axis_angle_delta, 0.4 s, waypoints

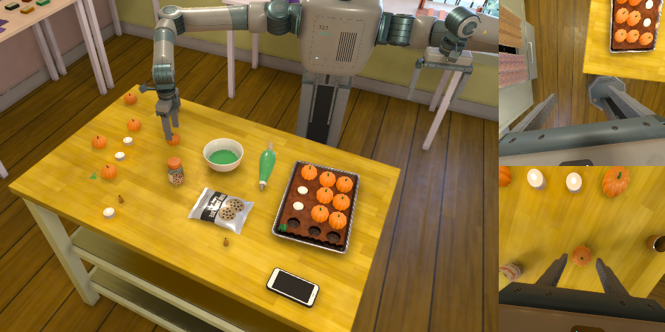R 482 -585 60, 0 0 -100, -100 0 0, 71. L 429 324 323, 0 0 -100, 0 -100 0, 128. Base. Camera 1614 -67 1075, -70 -13 -71, -19 98 2

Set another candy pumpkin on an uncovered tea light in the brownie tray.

right position: 0.0 0.0 -3.7; rotation: -0.04 -0.48 -0.88 0.1
left position: 0.0 0.1 0.0
base: 0.0 0.0 -0.1
